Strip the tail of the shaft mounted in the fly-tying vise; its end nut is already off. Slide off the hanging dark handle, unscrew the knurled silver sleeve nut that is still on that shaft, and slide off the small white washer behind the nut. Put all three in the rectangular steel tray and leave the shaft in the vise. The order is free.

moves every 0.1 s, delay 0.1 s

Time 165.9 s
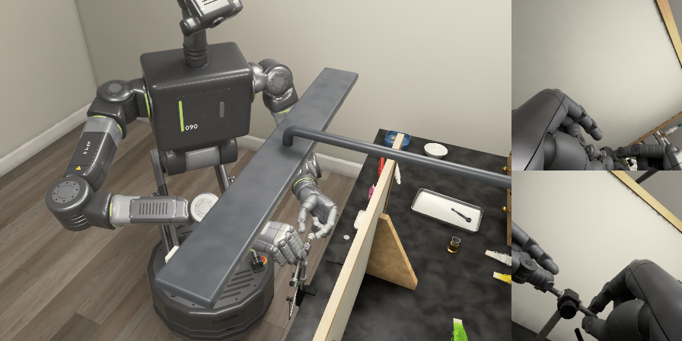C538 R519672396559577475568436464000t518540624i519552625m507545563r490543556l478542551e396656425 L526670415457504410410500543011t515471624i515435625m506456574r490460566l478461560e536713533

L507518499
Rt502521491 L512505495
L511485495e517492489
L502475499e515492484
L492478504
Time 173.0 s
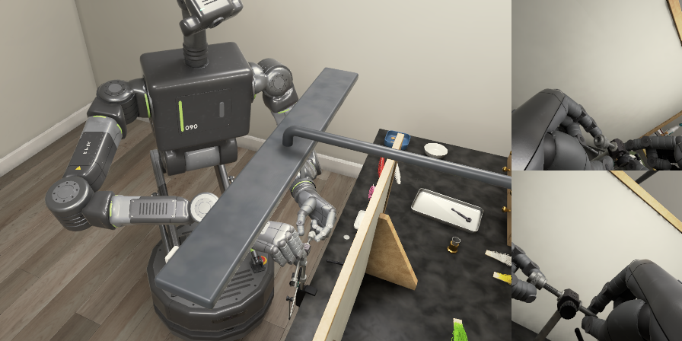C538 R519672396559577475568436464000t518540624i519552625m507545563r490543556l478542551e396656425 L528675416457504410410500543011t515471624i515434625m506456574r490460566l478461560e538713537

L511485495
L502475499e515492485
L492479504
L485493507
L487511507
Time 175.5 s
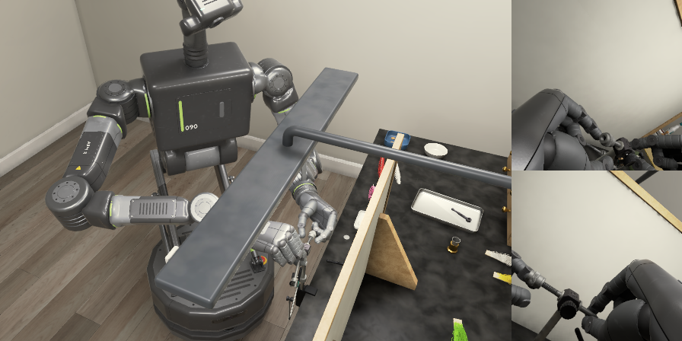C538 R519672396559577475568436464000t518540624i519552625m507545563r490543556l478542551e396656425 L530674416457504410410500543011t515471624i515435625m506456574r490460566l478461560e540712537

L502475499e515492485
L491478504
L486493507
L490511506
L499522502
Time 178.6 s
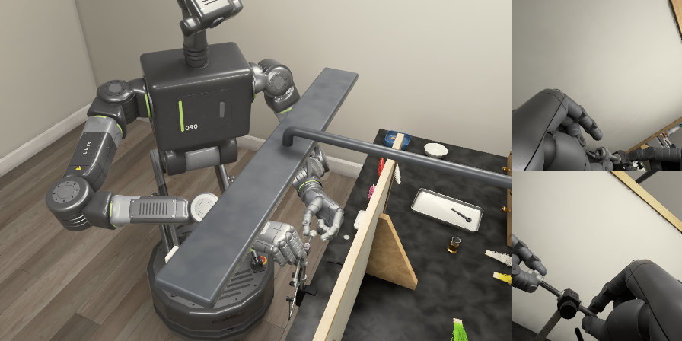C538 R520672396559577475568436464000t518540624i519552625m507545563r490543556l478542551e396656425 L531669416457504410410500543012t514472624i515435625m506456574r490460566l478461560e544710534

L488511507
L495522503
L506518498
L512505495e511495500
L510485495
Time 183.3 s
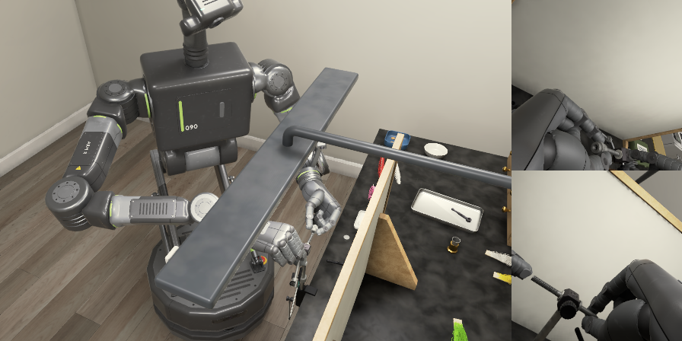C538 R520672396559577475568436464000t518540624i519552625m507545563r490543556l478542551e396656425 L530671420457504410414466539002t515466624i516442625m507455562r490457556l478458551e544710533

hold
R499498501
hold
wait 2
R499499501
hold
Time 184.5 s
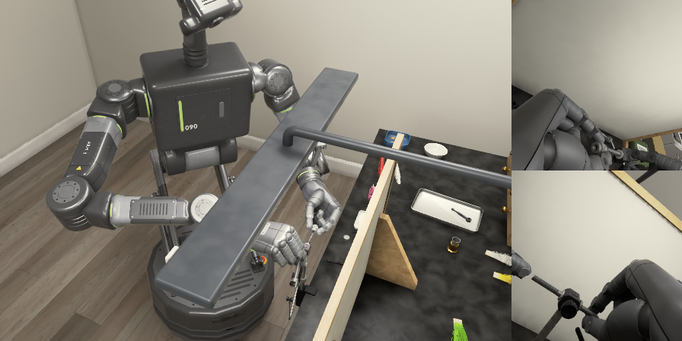C538 R520673396560576475568436464000t518540624i517552625m507545563r490543556l478542551e396656425 L531671422457505410415465539002t515466624i516442625m507455562r490457556l478458551e545710534

Rt500498500i501502500 L513493526511504503500
R497495502t500498500i500502500 L514491525515507504500
R492490504t500499499i500502500 L515491524517507504500e542470503
R486484505t500496500i500505500m500499502r500499502l500499501 L517492526518506503500
R478477506t498496500i498505500m500499506r500500504l501498503 L521493530520505502500
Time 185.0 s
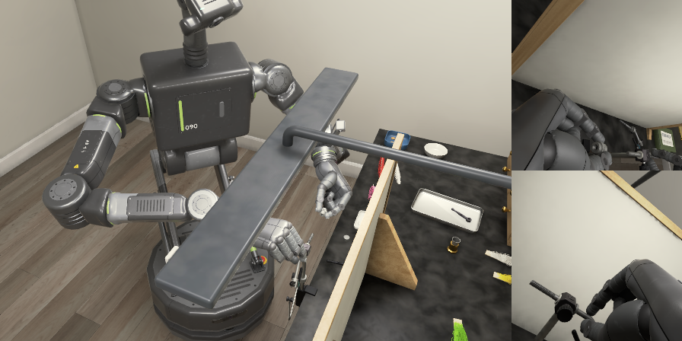C538 R517668398560576475568436464000t518536624i519557626m507545563r490542556l478542551e393653424 L539669435448524418421451536002t515466624i516442625m507455562r490457556l478458551e563698538

R471476504m500498507r500499503l501498506 L526494535520503501500
R466479500i498502500m500499507r500499506l500499504 L532496538519499499500
R462484496m500500503r500499504 L536499540518496496500
R461488492t499500500i499500500m500500502r500501503l500500502 L539502539515493494500
R462491490m500500502r500500502 L541504538513491492500
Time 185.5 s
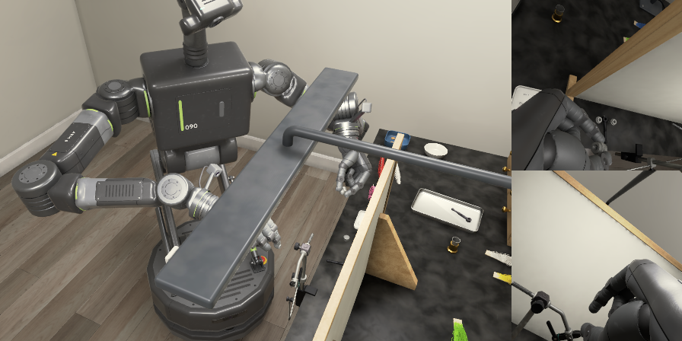C538 R500659397560576475568436464005t516532625i516561626m507543571r490541563l478540557e377645427 L556669454452550428418445516002t515466624i516442625m507455562r490457556l478458551e575683549

R467493491r500500502 L543507537511489490500
R474495493m500500502l501500501 L544509534510488489500
R485497496m500501502l501500501 L546511532509488488500
Rr500499501 L547513529508487487500
Rl500499501 L548515525507487486500
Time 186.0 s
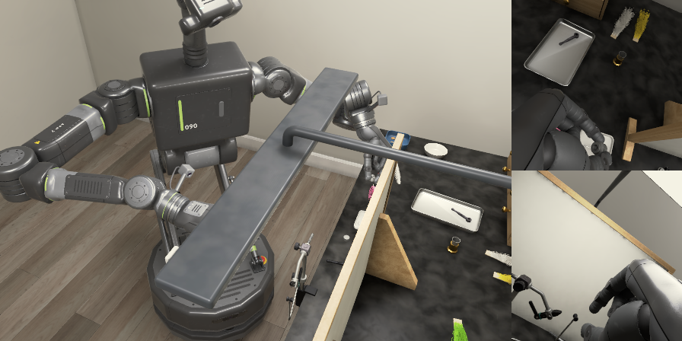C538 R489658394560576475568436464005t515532625i516561626m507543574r490541565l479540559e368640430 L579674471477569431409460491002t515466624i516442625m507455562r490457556l478458551e575680564

Rr500499501 L549517522506487486500
L549518518506487486500
L550521515506487486500e495499515
L549523510506488486500e499496510
L549526506506488487500e501496505
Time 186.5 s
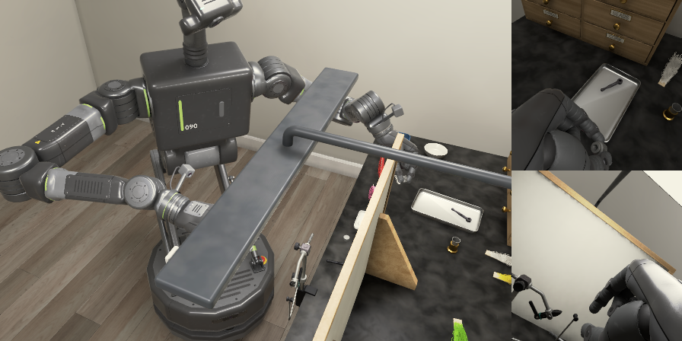C538 R490658394560576475568436464005t515532625i516561626m507544575r490540566l478539559e368640430 L605685480508578438406484468002t515466624i516442625m507455562r490457556l478458551e572680572

L543527501506490489500e503496498
L537527497505492491500e504497494
L526524495504495493500e504500492
L516520494503497496500e502502492
L506512496501498498500t502487496i502513496e501502495
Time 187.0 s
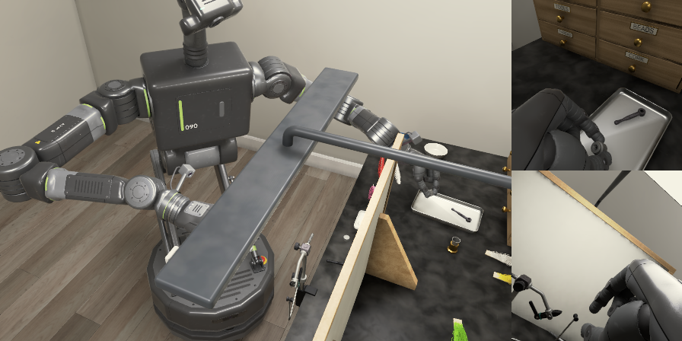C538 R490658394559577475568436464005t515532625i516561626m507544575r490540566l478539559e368640430 L623697479525580446410499457002t515466624i516442625m507455562r490457556l478458551e573679569

Le500501498
hold
hold
hold
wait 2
R499501500 L500499500
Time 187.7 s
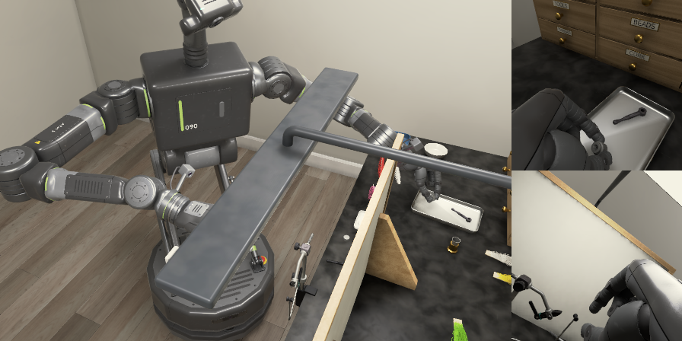C538 R490658394560576475568436464005t515532625i516561626m507544575r490540566l478539559e368640430 L623699478526580446410500456003t516466624i516441626m507455562r490457556l478458551e573679568

hold
hold
L499499501
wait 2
R498499501 L499499500
L499501499
L499503499
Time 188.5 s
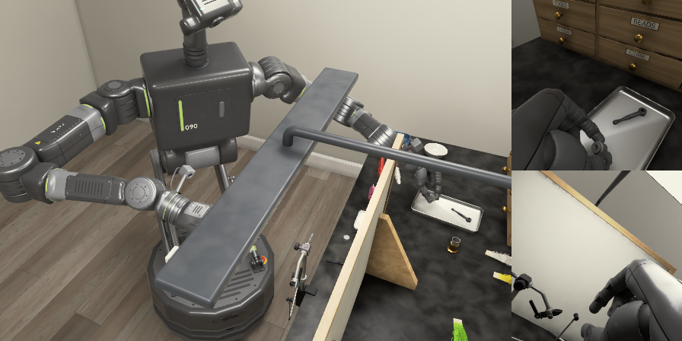C538 R490658394560576475568436464005t515532625i516561626m507544575r490540566l478539559e368640430 L623699478526580446410500456003t516466624i516442626m507455562r490457556l478458551e573679568

L500504499
L500504499
L500503499
L499503499
L500503499
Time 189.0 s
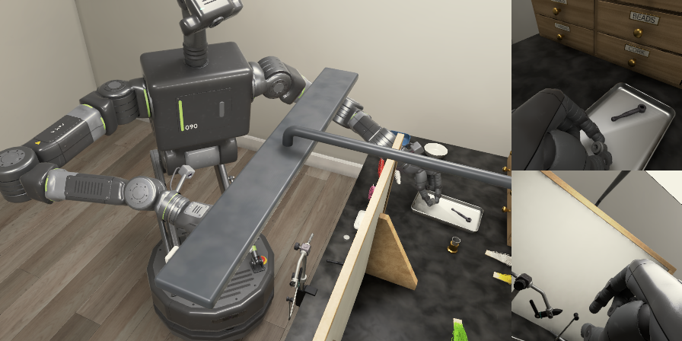C538 R490658394560576475568436464005t515532625i516561626m507544575r490540566l478539559e368640430 L624702477526580446410500456003t516466624i516442626m507455562r490457556l478458551e573680568

L500503499
L500503499
L499504499
L499504499
L499503500
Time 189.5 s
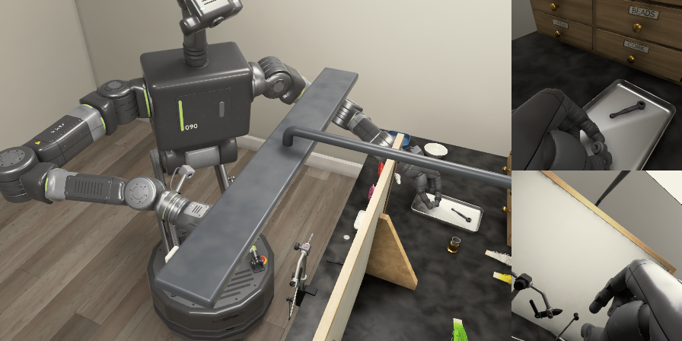C538 R490658394560576475568436464005t515532625i516561626m507544575r490540566l478539559e368640430 L624704476526580446410500456003t516466624i516442626m507455562r490457556l478458551e572681567

L499498501
hold
hold
hold
Lt500486495
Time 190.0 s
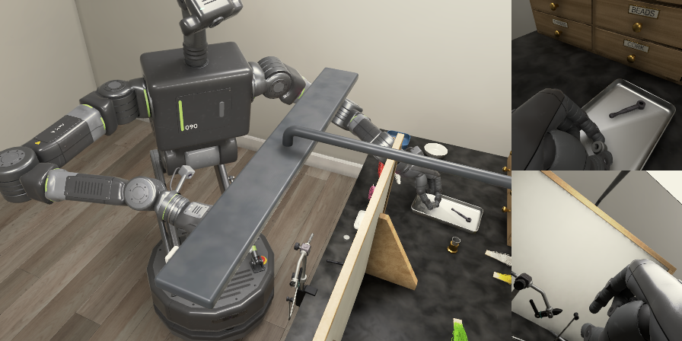C538 R490658393559577475568436464005t515532625i516561626m507544575r490540566l478539559e368640430 L624704476526580446410500456003t516466624i516442626m507455562r490457556l478458551e572681567

hold
L499499501t500492497i501508497
Lt500499500i500502500
Lt501501500i500499500
Lt501501500i500499500
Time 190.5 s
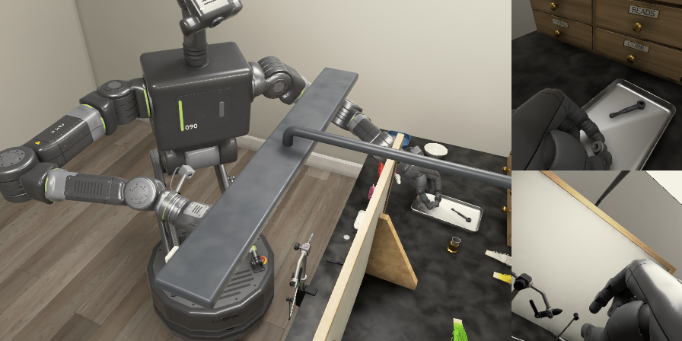C538 R489658393560576475568436464005t515532625i516561626m507544575r490540566l478539559e368640430 L624704476526580446410500456004t516467624i516441626m507455562r490457556l478458551e572681567

Lt500502500i500498500
Lt500502500i500497500
Lt499506500i499493500m500501503r500502502l500501502
Lt499504500i499492499m500501504r500501504l501502503
Li499493499m500501508r500502507l501502505
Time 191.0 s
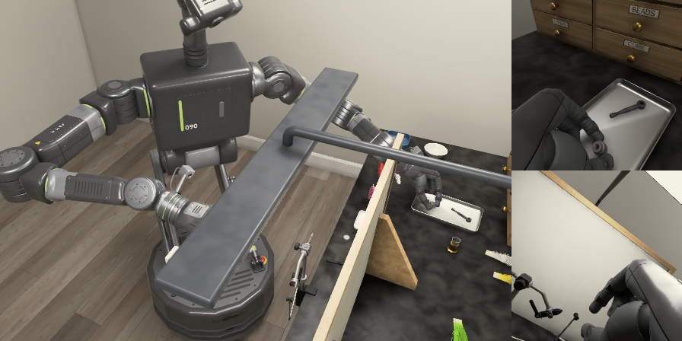C538 R490658393560576475568436464005t515532625i516561626m507544575r490540566l478539559e368640430 L624704476526580446410500456010t516471624i516436625m507455564r490458557l478459552e572681567

Lm500501504l501501503
Li500500501m500500502
Li500502501m500500502r500500502l500500502
Lt499500500i500499500m499500505r500500504l500501504
Li500502500r500500502
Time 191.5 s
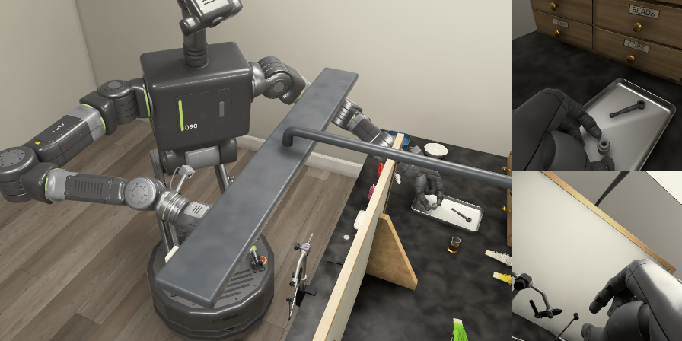C538 R490658393560576475568436464005t515532625i516561626m507544575r490540566l478539559e368640430 L624704477526580446410500456014t516473624i515432626m507456570r490459563l478461557e572681567

L499497501i500502500m500500502r500500502l501500502
L498491503m500500501
L497485504
L496479506
L496476507
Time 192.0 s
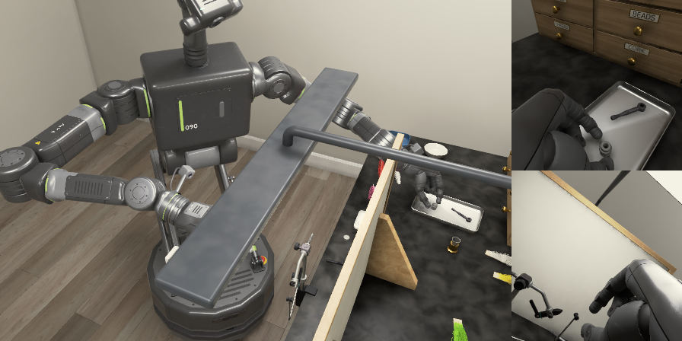C538 R490658394560576475568436464005t515532625i516561626m507544575r490540566l478539559e368640430 L624701477526580446410500456012t515473624i515433626m506457574r490459566l479461560e573680568

L496476508
L496481506e504492503
L497489503
hold
hold
